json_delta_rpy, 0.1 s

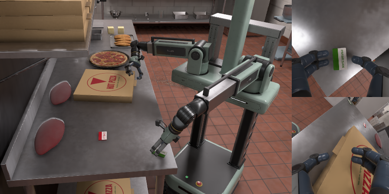R 297 -479 64, 66 50 -56, 74 -31 60, 50, tips 0 -34 131, 12 33 132, -12 33 132. L 705 0 25, 8 -42 -91, -100 -7 -6, 51, tips 0 34 131, 12 -33 132, -12 -33 132. Camera 1465 472 845, -69 -50 -52, -61 79 4

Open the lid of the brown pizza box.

{"left": {"position": {"x": 0.3, "y": 0.2, "z": -2.3}}}
